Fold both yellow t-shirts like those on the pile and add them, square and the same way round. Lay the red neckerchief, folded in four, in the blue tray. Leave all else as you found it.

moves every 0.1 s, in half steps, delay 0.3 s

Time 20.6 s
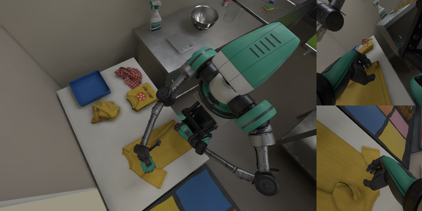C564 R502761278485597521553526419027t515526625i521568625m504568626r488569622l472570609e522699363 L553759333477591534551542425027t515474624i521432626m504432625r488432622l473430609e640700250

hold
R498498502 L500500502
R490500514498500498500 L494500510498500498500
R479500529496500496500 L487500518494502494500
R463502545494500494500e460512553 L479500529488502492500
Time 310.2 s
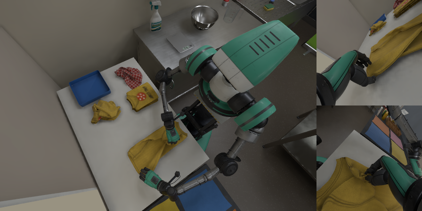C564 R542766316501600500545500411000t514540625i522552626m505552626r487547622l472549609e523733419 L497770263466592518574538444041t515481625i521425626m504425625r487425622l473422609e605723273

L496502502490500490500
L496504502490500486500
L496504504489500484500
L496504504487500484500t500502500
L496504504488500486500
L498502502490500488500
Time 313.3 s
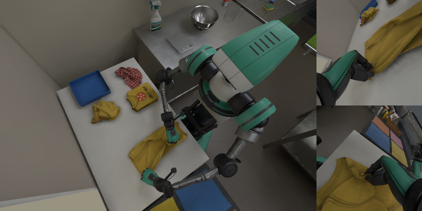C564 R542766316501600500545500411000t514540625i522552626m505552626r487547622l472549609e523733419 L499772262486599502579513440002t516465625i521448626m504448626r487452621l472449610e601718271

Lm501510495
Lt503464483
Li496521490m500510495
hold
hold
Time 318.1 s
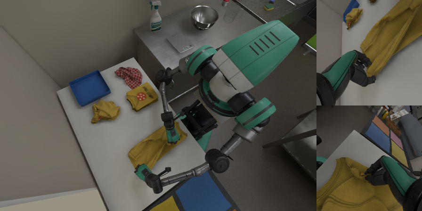C564 R542766316501600500545500411000t514540625i522552626m505552626r487547622l472549609e523733419 L493768263492599485563493423040t515481624i521426626m504426625r488426622l473424610e587709276

L526498487523496515500
L522500491525496517500
L518504497527496517500
L514510502527496517500e524520497
L510514504527496515500
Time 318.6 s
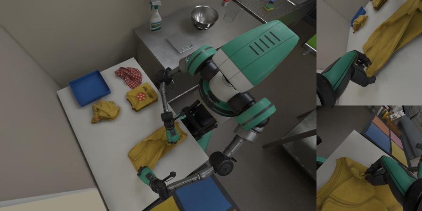C564 R542766316501600500545500411000t514540625i522552626m505552626r487547622l472549609e523733419 L497767261481598501564513424040t515481624i521426626m504426625r488426622l473424610e595714272

L504512506518496511500
L498506510510498508500
L491500516
L485498523502500500500
L483498525
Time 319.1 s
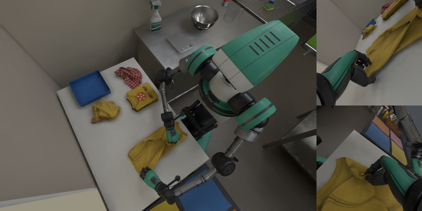C564 R542766316501600500545500411000t514540625i522552626m505552626r487547622l472549609e523733419 L499770263470594517564533430040t515481624i521426626m504426625r488426622l473424610e599718273

L483498525
L483496523
L483494519
L484490515
L484486515
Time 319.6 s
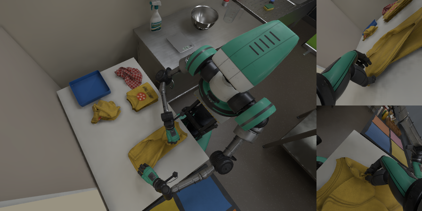C564 R542766316501600500545500411000t514540625i522552626m505552626r487547622l472549609e523733419 L494769269469593519563535431040t515481624i521426626m504426625r488426622l473424610e596719275

L483490517
L483494517
L483498517
L481500517
L481500517
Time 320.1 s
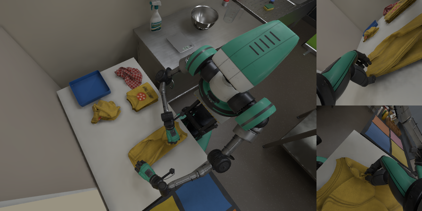C564 R542766316501600500545500411000t514540625i522552626m505552626r487547622l472549609e523733419 L490767273469593519563535431040t515481624i521426626m504426625r488426622l473424610e593718277

L483500517
L483500519
L483500519
L483500519
L483500517
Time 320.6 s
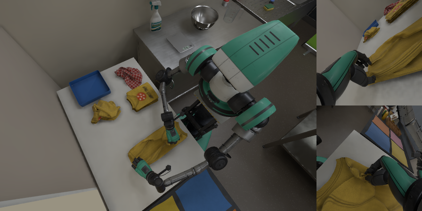C564 R542766316501600500545500411000t514540625i522552626m505552626r487547622l472549609e523733419 L485767278469593519563535431040t515481624i521426626m504426625r488426622l473424610e588717280

L483500519
L483500519
L485500519
L486500514
L490500510
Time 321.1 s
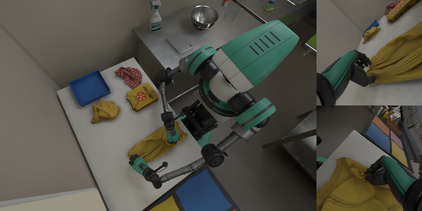C564 R542766316501600500545500411000t514540625i522552626m505552626r487547622l472549609e523733419 L480767283469593519563535431040t515481624i521426626m504426625r488426622l473424610e584714284

L494498506
L496498504
hold
hold
hold
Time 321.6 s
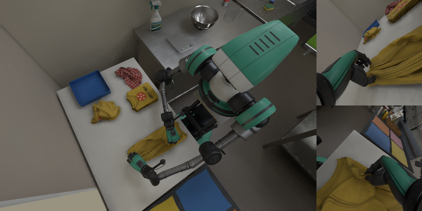C564 R542766316501600500545500411000t514540625i522552626m505552626r487547622l472549609e523733419 L478767285469593519563535431040t515481624i521426626m504426625r488426622l473424610e581713286

L500500500498500498500
L500502500494500494500
L498504502490502490500
L498504504486502486500
L496504504483502485500
L496504504484502487500
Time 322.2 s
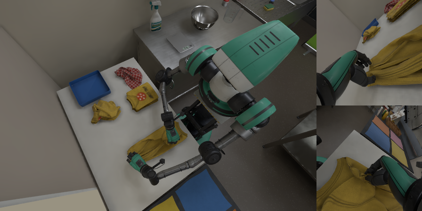C564 R542766316501600500545500411000t514540625i522552626m505552626r487547622l472549609e523733419 L477768285473595515564529429040t515481624i521426626m504426625r488426622l473424610e580712287

L498506504486502486500
L498506504485500484500
L498504504486502486500e456446549
L500502504488502490500
L502502506
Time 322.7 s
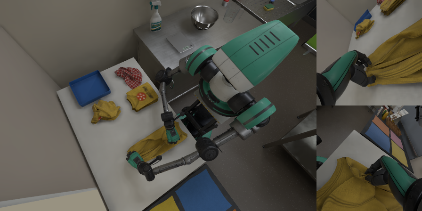C564 R542766316501600500545500411000t514540625i522552626m505552626r487547622l472549609e523733419 L477770286486599502566511426040t515480624i521426626m504426625r488426622l473424610e573705292

L502502502496500496500e498498504
L502502502496500496500t501500500e508510492
L504502504496500496500e513520484
Le510514488
Le504506494
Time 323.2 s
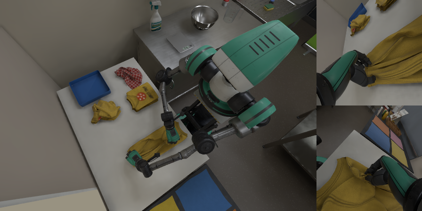C564 R542766316501600500545500411000t514540625i522552626m505552626r487547622l472549609e523733419 L478770286492600495566502425040t515480624i521426626m504426625r488426622l473424610e569700296

hold
hold
hold
hold
L500500498498500498500t500506501i500494500m500495500r500494500l500494500
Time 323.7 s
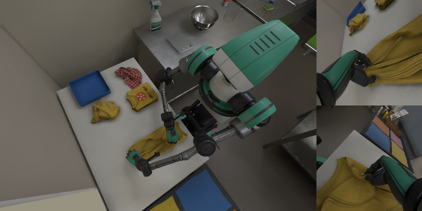C564 R542766316501600500545500411000t514540625i522552626m505552626r487547622l472549609e523732420 L478771286493600494566500425040t515480624i521426626m504426625r488426622l473424610e571702295

Lt500514500i500489500m500489500r500489500l500489500
L500498496t500521500i500484500m500485500r500486500l500489499
L502498496t500519499i500483500m500483500r500484500l500489497e502500496
L502498496t500515499i500483500m500483500r500483500l500488496e504504492
L504500494498500498500t500512498i500486498m500484499r500485499l500488495e506508488
L504500494t500507499i500492498m500490500r500490499l500491496e508506488
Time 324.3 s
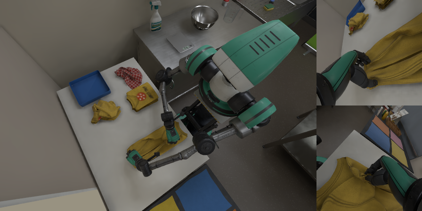C564 R542766316501600500545500411000t514540625i522552626m505552626r487547622l472549609e523732420 L478771286494600493566499425077t515501625i521409626m504409626r488409622l473410608e570700296

L506500494l500495497e508504488
Lm500499500e508504490
L506500496498500498500
L506500496
L504500494
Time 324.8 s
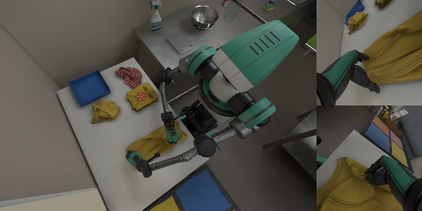C564 R542766316501600500545500411000t514540625i522552626m505552626r487547622l472549609e523732419 L479771284495600492566498425096t515512623i521397625m504394626r488394621l473398604e571702293

L506500494
L504498496498500498500
L506500494
L504500496
L506500496
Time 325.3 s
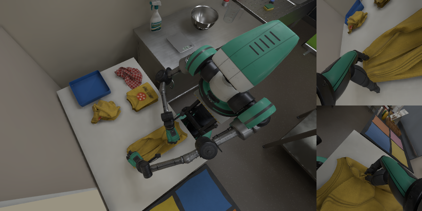C564 R542766316501600500545500411000t514540625i522552626m505552626r487547622l472549609e523732420 L480771283496600491566496425096t515512623i521397625m504394625r488393621l473399604e573703291

L506500496
L506500494498500498500
L504500494
L504500496i501497499
L504500496498498498500i501496499
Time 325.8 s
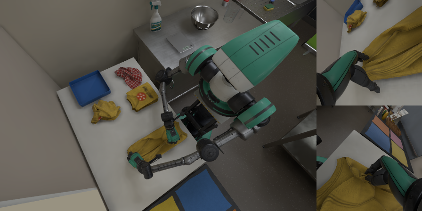C564 R542766316501600500545500411000t514540625i522552626m505552626r487547622l472549609e523732420 L482771281497599490566495425096t515512623i521397625m504393625r488393621l473399604e575704288

L506500494
L506500494i500497499
Li500499500
Li500501500
hold
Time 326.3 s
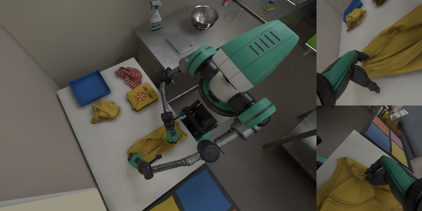C564 R542766316501600500545500411000t514540625i522552626m505552626r487547622l472549609e523732420 L483771280498599489566493425096t515512623i521393624m504393625r488393621l473399604e576704287

hold
Lm501502500
R500500500
R498502502
R498504504 Lm500501501
R498504504
R498504504
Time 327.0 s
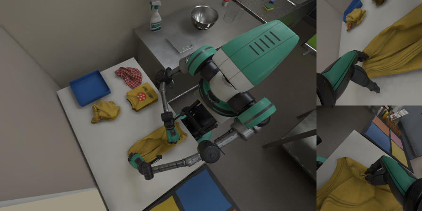C564 R542766316501600500545500411000t514540625i522552626m505552626r487547622l472549609e523732420 L483771280498599489566493425096t515512623i521394624m504394625r488393621l473398604e576704287

R496504504
R498504502
hold
hold
R500500500
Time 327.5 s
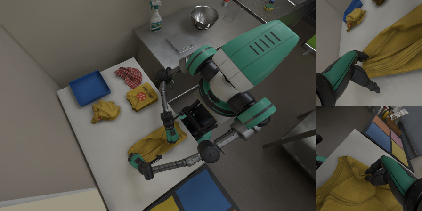C564 R541767317501600500545500411000t514540625i522552626m505552626r487547622l472549609e523732421 L483770280498599489566493425096t515512623i521394624m504394626r488393621l473398604e576704287

hold
Rt505529486i497482492m500493496r500502500l499502500
Rt503509495i499498498m499506499r500511501l498511502
Rt501486499i500517500m499517500r499522502l499522501 Lm499500500
Rt501477501i498524500m500521501r500521500l500523500
Rt501474501i498521499m500516500r501519499l501514499
R500500500500502498500t500487500m500509500r501510498l502508499
Rt500496500i499503500l501505499 Lm501500500
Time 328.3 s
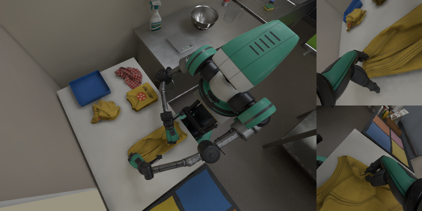C564 R541768317501600500545500411003t514540623i523556626m504559625r487559623l471561611e523733421 L483770280498599489566493425096t515512623i521394624m504394626r488393621l473398604e576704287

R500500500500500500500
Rt500501500i500499500
R500498500
hold
hold
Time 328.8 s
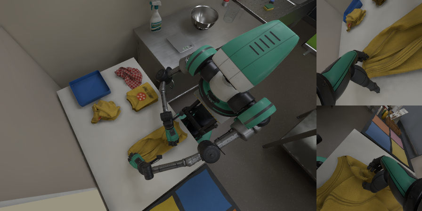C564 R541768317502600500545499411045t515516624i521577626m504576626r488577621l472578609e523733421 L483771280498599489566493425096t515512623i521394624m504393625r488393621l473398604e576704287

hold
Lm500501500
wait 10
R500494500 L502492498500500500500t500495501i500511501m500506500r500506500l499505503
R500488500 L502484498502498502500t500489501i500516501m500512500r500512500l500510505
R500482500 L506474496506496504500t500488501i500515501m500512500r500512500l500511505
R500478500 L510468496508494506500t500487500i500513500m500512500r500512500l500511503
R502476500 L514468494506490506500t500488500i500513500m500512500r500512500l500511501
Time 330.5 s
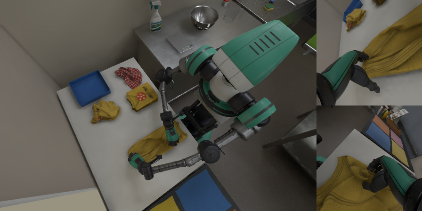C564 R541767317502600500545499411044t515517624i521576625m504576626r488577621l472579609e523733421 L483770280498599489566493425096t515511623i521398624m504396625r488395621l473400604e576704286

R502476500 L516472493504484502500t500488500i500505500m500512500r500512500l500508500e539504457
R500478500 L518474493504480500500t500499500m500503500r500508500l500503499e539500459
R498478500 L520476493504476498500t500492500i500506500m500501500r500505500l500500499
R498478498 L526480493504474498500t500499500i500503500m500502500r500502500
R498478498 L530480491504474498500t500496500m500505500r500502500
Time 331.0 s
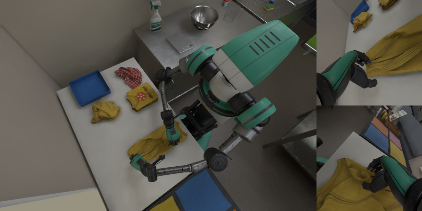C564 R541762317502600500545499411044t515517624i521576625m504576626r488577621l472579609e522731420 L485763279495600493572499431057t515490624i521420625m504416625r488416621l473419610e585706276

R498482498 L530484491504478498500t500497500i500501500m500501500r500501500
R496484498 L528488493504480498500t501485498i500507499m500502499
R496488498 L522492495502486498500t500499500i500499500m500502500
R498492498 L516494495500490498500i500497500
hold
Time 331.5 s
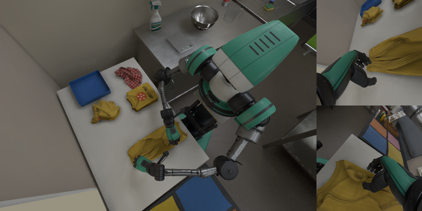C564 R541756317502600500545499411044t515517624i521576625m504576626r488577621l472579609e520730418 L493757276497600496587500450047t515484624i521424625m504420625r488422621l473419609e598707266

hold
hold
hold
L512498506502504500500t500494500i500505500m500505500r500505500l500506500
L526500513502510500500t500488500i500511500m500511500r500511500l500512500
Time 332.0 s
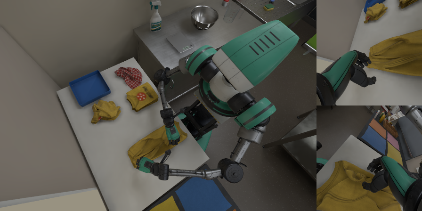C564 R540755317502600500545499411044t515517624i521576625m504576626r488577621l472579609e520730418 L496756276499600496590500456047t515484624i521422625m504422625r488422621l473419609e601707264

L541502523502518500500t500488500i500511500m500512500r500512500l500512500
L547502528502522498500t500489500i500511500m500512500r500512500l500512500
L547500530502524498500t500498500i500503500m500501500r500505500l500505500
L545504531502526498500t501492498i500504499m500502499r500505500l500504500e526500489
L541504529504526498500t500498500i500502500m500503500r500502500
L537506529504526498500t500497500i500503500r500503500l500503500
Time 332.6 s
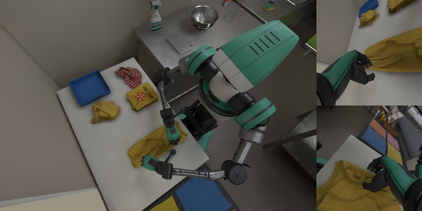C564 R540755317502600500545499411044t515517624i521576625m504576626r488577621l472579609e520730418 L504757281499600498583500444018t515470625i521436625m504437625r488437622l473435609e608708262

L533508529504524498500t499499501i500503501m500504501
L531512527502522498500t500495499i500502500m500501500
L527518525502520500500t501483494i499508497m500505498
L521528527502516500500t500500501i500501500m500501500
L515536526500514500500t500505502
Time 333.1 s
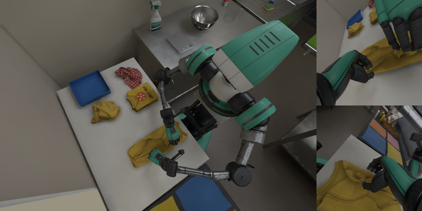C564 R540755317502600500545499411044t515517624i521576625m504576626r488577621l472579609e520730418 L514758289499600500568500427011t515466624i521440625m504440626r488441622l472439609e612709260

L511536524500512500500
L509530518500508500500t500503500
L504522512500506500500
hold
hold
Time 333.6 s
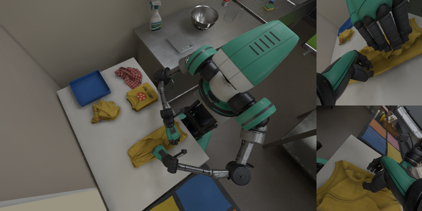C564 R540755317502600500545499411044t515517624i521576625m504576626r488577621l472579609e520730418 L519766295500600501557501418008t515464625i521441625m504442626r488441622l472439609e613713262

L500500500
hold
Rt500503500i500497500m500497500r500498500l500497500
R504504500502498502500t500505500i500495500m500494500r500495500l500495500
R508512500504496504500i500495500l500495500
R512520498506494504500t500504500i500495500m500495500r500495500l500495500 L500502500
R514526496508492504500t500504500r500496500 L500504500500500498500
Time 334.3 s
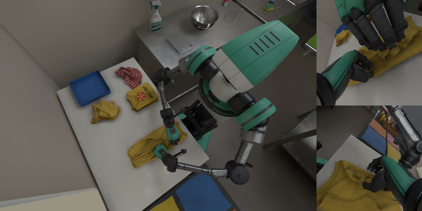C564 R540755317502600500545499411041t515519624i521574625m504575626r488576621l472577609e520730417 L519769296499600500556501417008t515465624i521441625m504442626r488441622l472439609e613714263

R514528496508492504500 L502504500
R508530498508494504500t500511498i500494499m500496499 L500502500
R504530500504496504500t500501500i500499500m500499500 L500502500
R502530500i500501500m500501500 L500504500
R502528500
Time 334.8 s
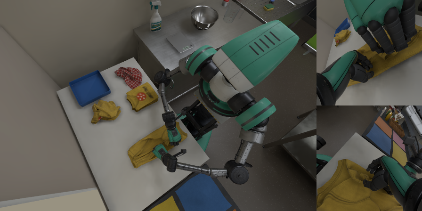C564 R543761316498600507550507414028t516525624i521568625m504568626r488569621l472571609e521730414 L519769296500600500556500417008t515465624i521441625m504442626r488441622l472439609e612714263

R502524500 L500504500
R500518500
R500514500
hold
hold
